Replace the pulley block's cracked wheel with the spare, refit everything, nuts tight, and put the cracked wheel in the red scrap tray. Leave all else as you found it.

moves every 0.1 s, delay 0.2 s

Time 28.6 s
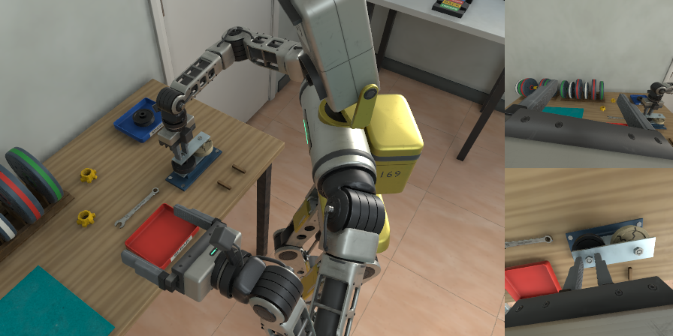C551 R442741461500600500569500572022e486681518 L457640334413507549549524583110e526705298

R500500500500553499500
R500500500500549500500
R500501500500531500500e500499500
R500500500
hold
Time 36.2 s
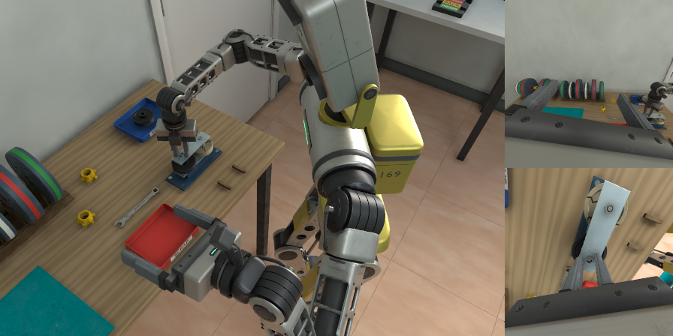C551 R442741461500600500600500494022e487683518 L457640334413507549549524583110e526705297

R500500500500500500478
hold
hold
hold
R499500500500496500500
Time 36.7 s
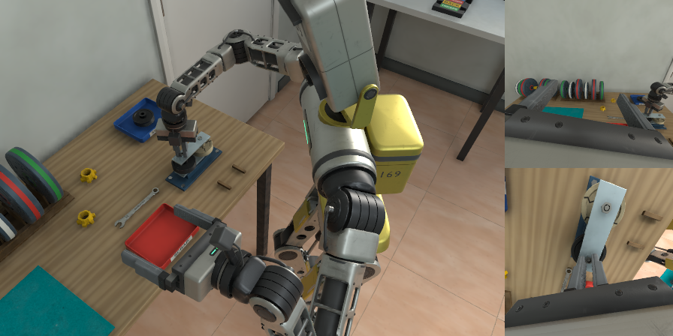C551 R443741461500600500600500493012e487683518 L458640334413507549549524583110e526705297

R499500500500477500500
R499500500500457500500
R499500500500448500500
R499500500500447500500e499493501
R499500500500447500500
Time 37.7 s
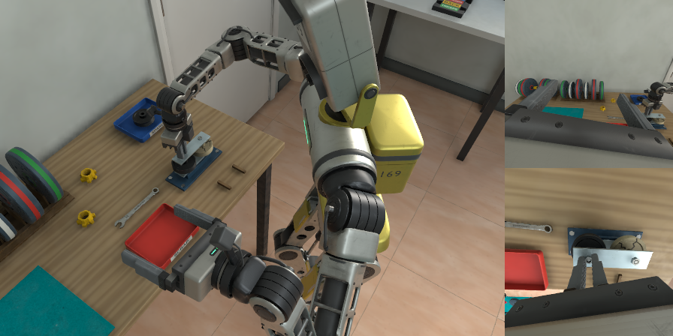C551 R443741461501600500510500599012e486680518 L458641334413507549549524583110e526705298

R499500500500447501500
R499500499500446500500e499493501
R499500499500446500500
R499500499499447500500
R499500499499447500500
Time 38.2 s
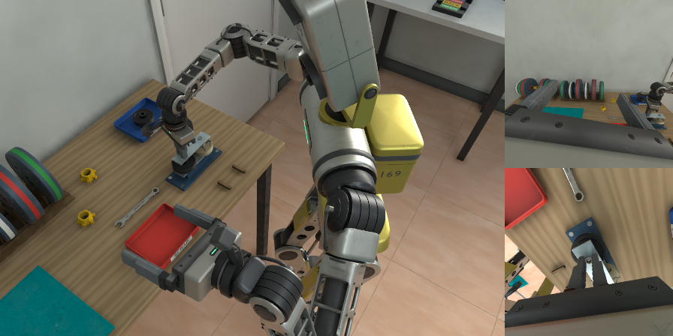C551 R443741461500600501421500562012e485677518 L458640334413507549549524583110e526705298

R499500499500447500500
R499500499500447500500
R499500499499447500500
R499500499499447500500
R499500499500446500500
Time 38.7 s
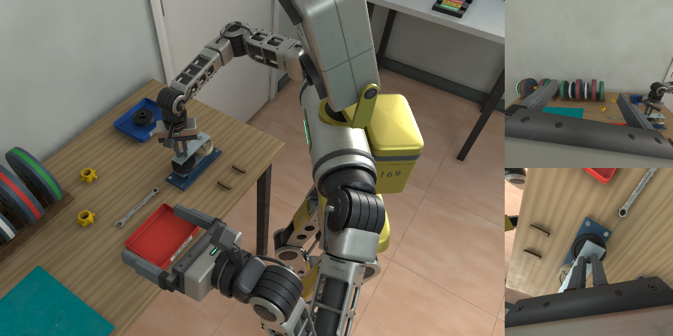C551 R443741461500600500406500467012e485676518 L458640334413507549549524583110e526705298

R499500499500446500500e499495500
R500500499499447500500
R500500499499447500500
R500500499500447500500
R500500499500447500500
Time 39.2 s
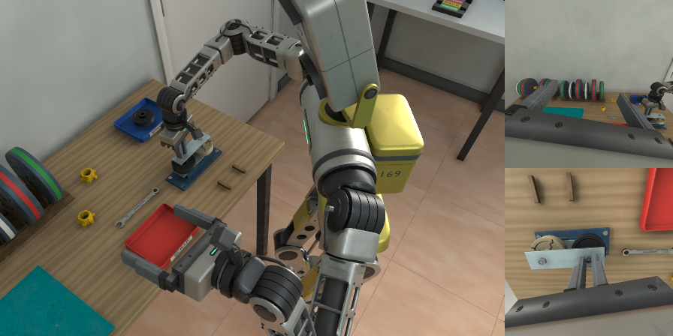C551 R442741461500600500478500402012e485675518 L457640334413507549549524583110e526705298

R500500499500450500500
R500500500500469500500
R500500500500489500500
hold
hold
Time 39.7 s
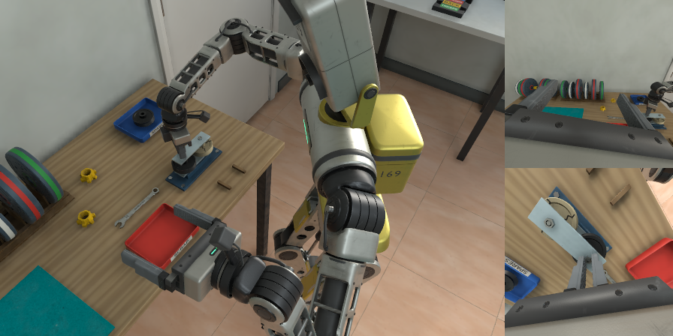C551 R442741461500600500544500410012e485674518 L457641334413507549549524583110e526705298

R500500500500500500510
hold
hold
hold
R500500500500504500500
R500500500500523500500e499499499
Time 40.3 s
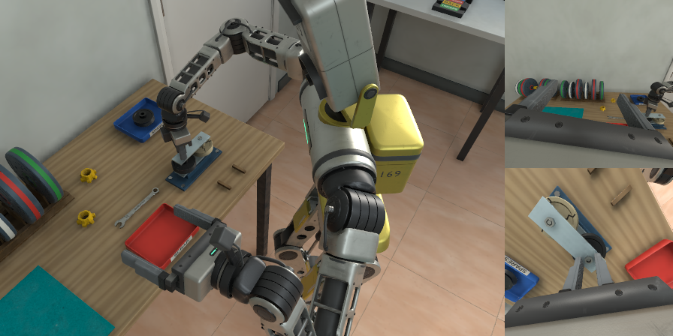C551 R442741461500600500544500410022e485674518 L457640334413507549549524583110e526705298

R500500500500542500500
R500500500500551500500
R500500500500553500500
R500500500500553500500
R500500500500553500500e500500500
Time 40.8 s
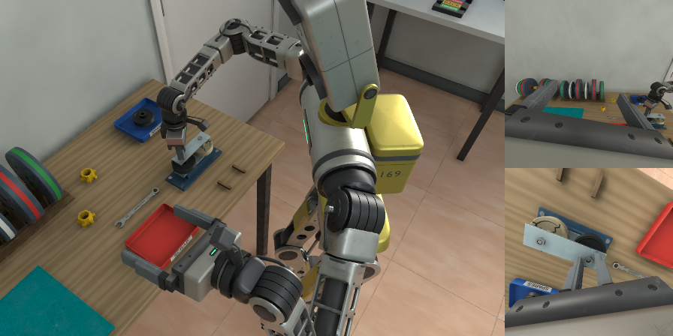C551 R442741461500600500483500401022e485675518 L457641334413507549549524583110e526705298

R500500500500554500500
R500500500500554500500
R500501500500553500500
R500500500500553500500
R500500500500553500500
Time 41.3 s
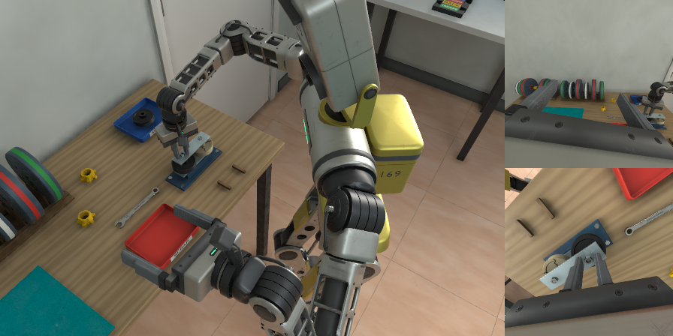C551 R442741461500600500407500462022e485676518 L457640334413507549549524583110e526705298

R500500500500553500500
R500500500500553500500e500500500
R500500500500553500500
R500500500500553500500
R500500501501553500500
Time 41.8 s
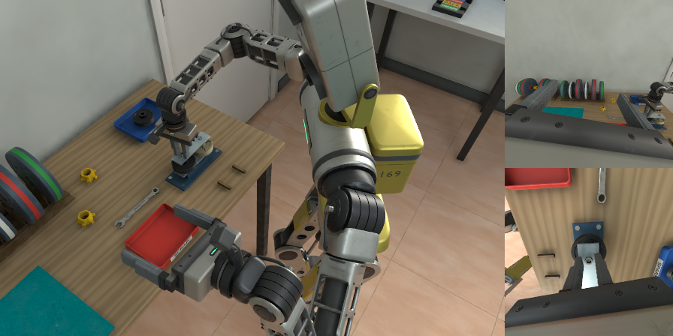C551 R442741461500600500418500558022e485678518 L457640334413507549549524583110e526705298

R500500500501553500500
R500500499500553500500
R500500500500553500500
R500500501500554500500
R500500500500554500500e501501501
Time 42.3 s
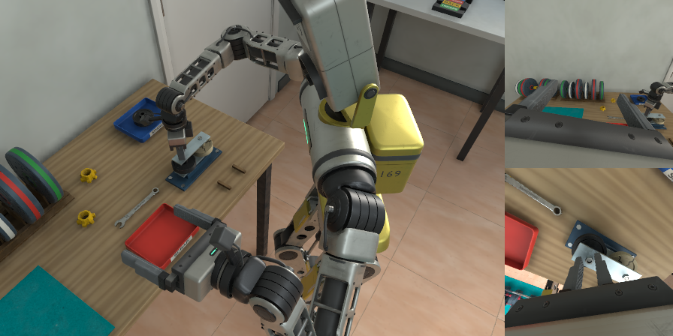C551 R442741461501600500505500600022e486680518 L457641334413507549549524583110e526705298

R500500500500553500500
R500500500500553500500
R500500500500553500500
R500500500500553500500
R500500500501549500500
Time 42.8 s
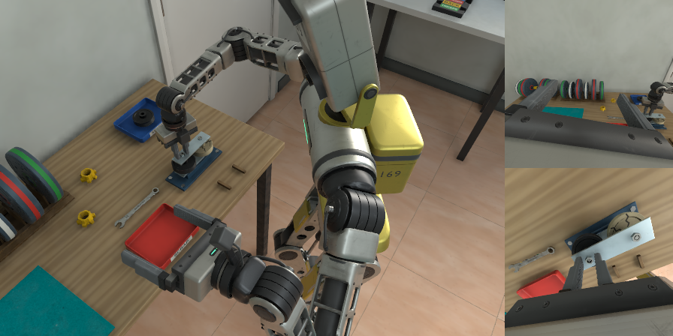C551 R442741461500600499587500549022e486682518 L457640334413507549549524583110e526705298

R500500500500531500500
R500500500500511500500
R500500500
hold
R500500500500500500478
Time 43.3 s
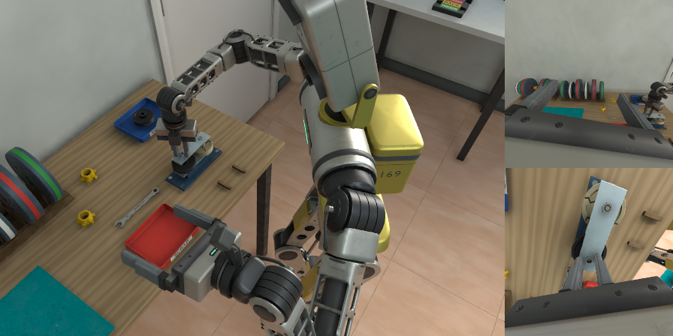C551 R442741461500600500600500493022e487683518 L457640334413507549549524583110e526705298

hold
hold
hold
R499500500500496500500
R499500500500477500500
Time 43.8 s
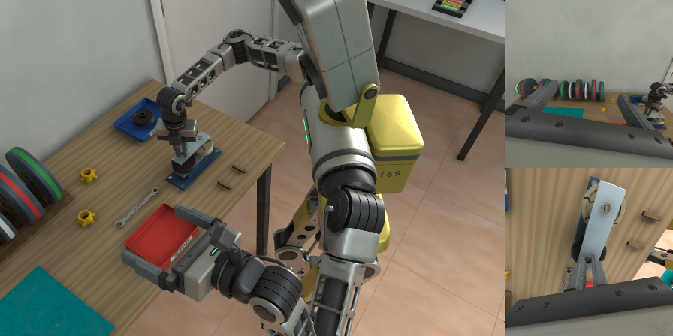C551 R443741461500600500600500493012e487683518 L457640334413507549549524583110e526705298

R499500500500458500500e498494500
R499500500500449500500
R499500500500447500500
R499500500500446500500
R499500500500446500500
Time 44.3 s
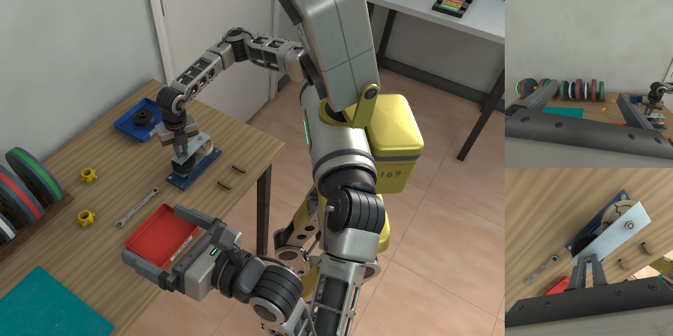C551 R443741461501600500579500561012e486681518 L458640334413507549549524583110e526705298

R499500500500446500500
R499500500500447500500
R499500500500447500500e499493501
R499500500500446500500
R499500500500446500500
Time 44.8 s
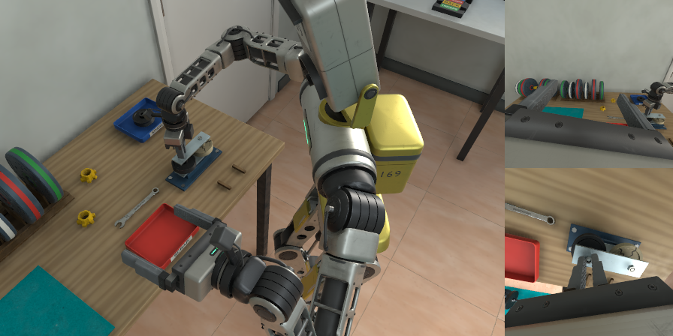C551 R443741461501600501491499600012e485679518 L458640334413507549549524583110e526705298

R499500500499446500500
R499500499499447500500
R499500499500447500500
R499500499500446500500
R499500499499446500500
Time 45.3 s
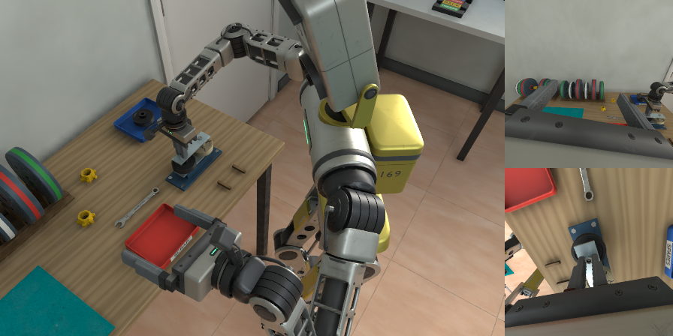C551 R443741461500600501411500545012e485678518 L458640334413507549549524583110e526705298

R499500499499446500500
R499500499500446500500e499495500
R499500499500446501500
R499500499499447500500
R499500499499447500500
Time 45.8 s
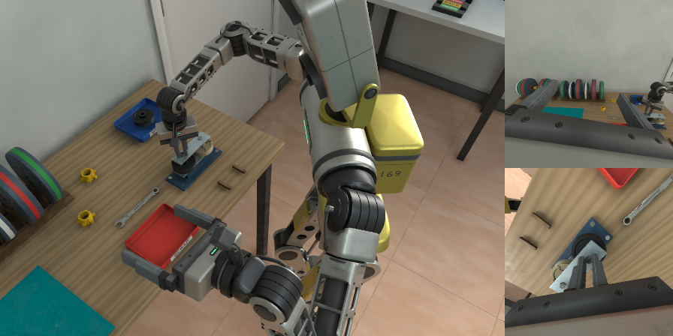C551 R443741461500600501414500448012e485676518 L458640334413507549549524583110e526705298

R499500499500446500500
R499500499500446500500
R499500499499446500500e500495501
R500500499499446500500
R500500499500450500500
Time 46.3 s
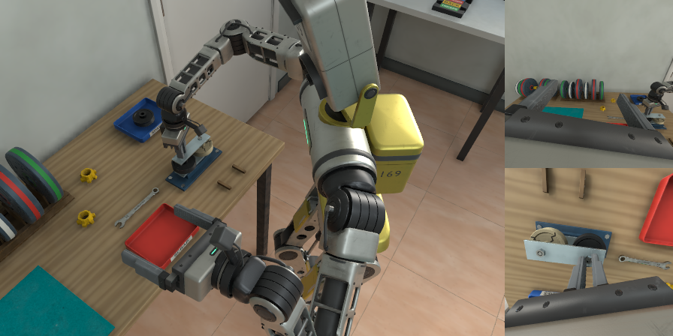C551 R443741461500600500498500400012e485674518 L458640334413507549549524583110e526705298

R500500499500469500500
hold
hold
hold
R499500500499500500510
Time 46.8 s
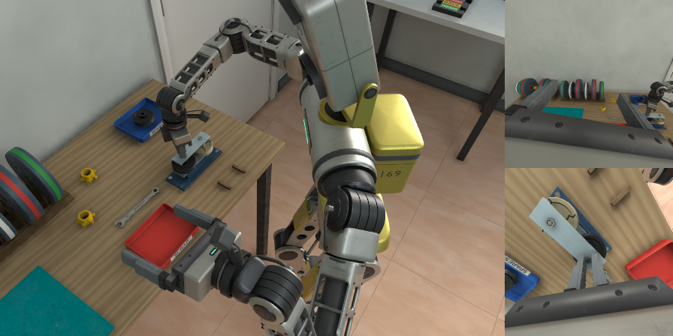C551 R443741461500600500544500410012e485674518 L457640334413507549549524583110e526705298

hold
hold
hold
R501500500500512500500
R501500500500533500500
R500500500500548500500
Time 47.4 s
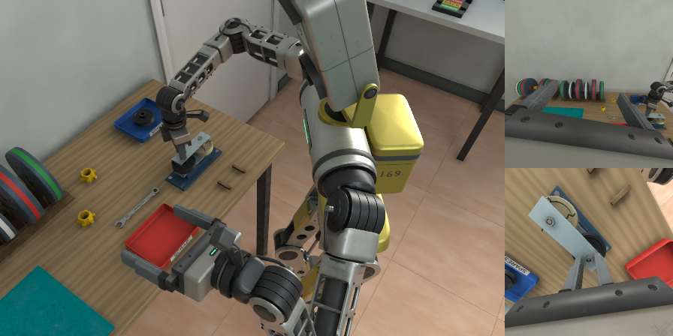C551 R442741461500600499542499409022e485674518 L457640334413507549549524583110e526705298

R500500500500553500500
R500500500501553500500e499500499
R500500500500553500500
R500500500500553500500
R500500501500553500500
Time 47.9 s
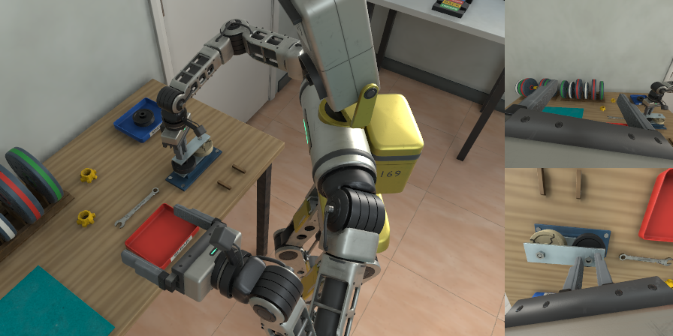C551 R442741461500600500455500411022e485675518 L457641334413507549549524583110e526705298

R500500500500553500500
R500500500500554500500
R500500500500554500500e500500500
R500500500500553500500
R500500500500553500500
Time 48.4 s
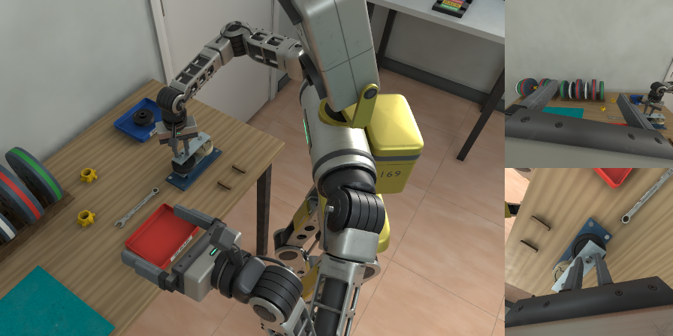C551 R442740461500600500400500491022e485677518 L457640334413507549549524583110e526705298

R500500500500553500500
R500501500500553500500
R500500500500553500500
R500500500500553500500
R500500500500553500500
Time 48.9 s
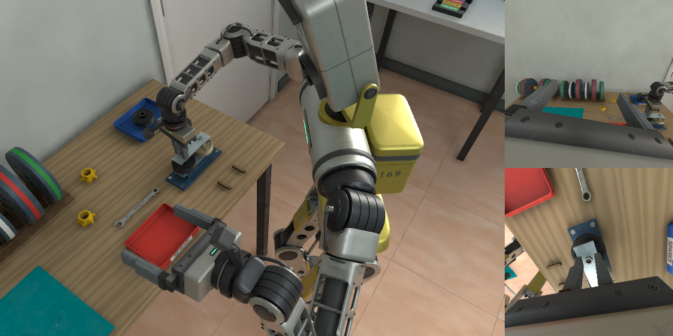C551 R442741461500600500439500579022e485679518 L457640334413507549549524583110e526705298

R500500500500553500500e500500500
R500500500500553500500
R500500500500554500500
R500500500500554500500
R500500500500553500500
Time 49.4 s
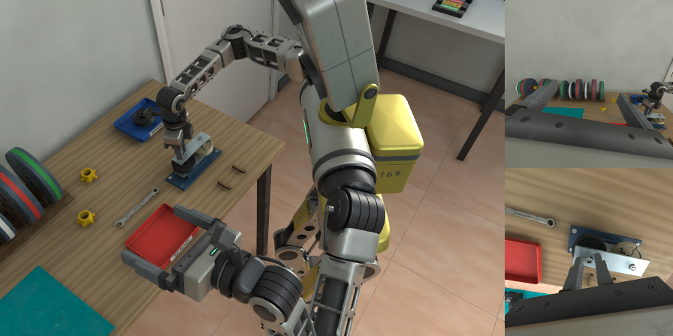C551 R442741461500600500535500594022e486680518 L457641334413507549549524583110e526705298

R500500500500553499500
R500500499500553499500
R500500500501553500500
R500500500501541500500e500500500
R500500500500520500500
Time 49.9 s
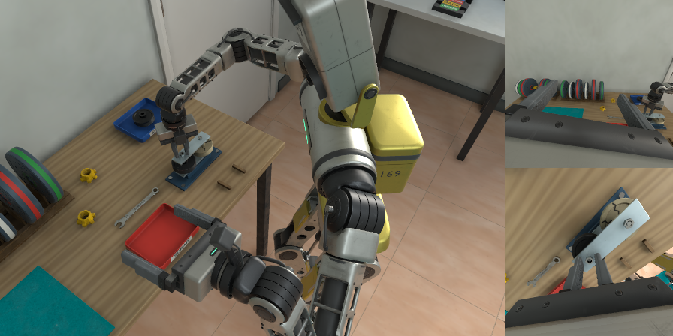C551 R442741461501600500598500521022e486683518 L457640334413507549549524583110e526705298

R500500500500505500478
hold
hold
hold
R499500500500488500500
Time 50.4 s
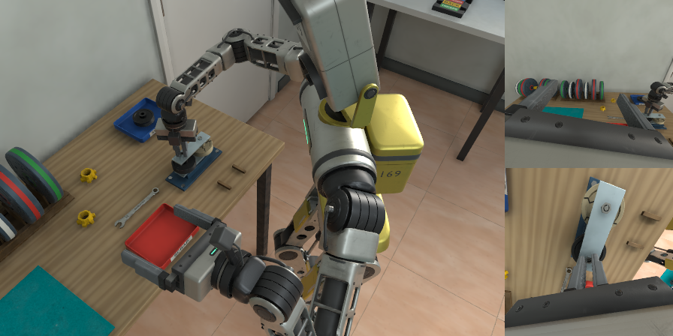C551 R443741461500600500600500493012e486682518 L458640334413507549549524583110e526705298

R499500500500467500500
R499500500499452500500
R499500500499448500500
R499500500500447500500
R499500500500447501500
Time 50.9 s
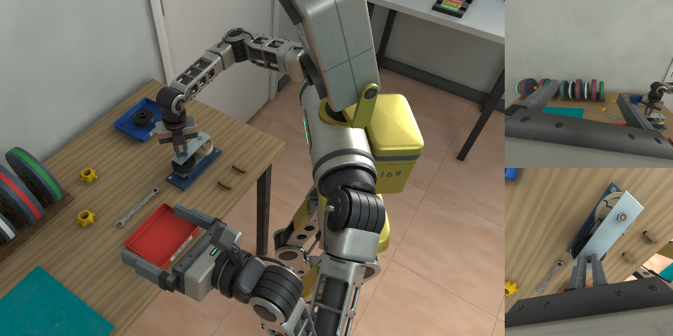C551 R443741461501600500590499544012e486681518 L458640334413507549549524583110e526705298

R499500500500447501500
R499500500500447500500e499494501
R499500500500447500500
R499500500499448500500
R499500500499448500500
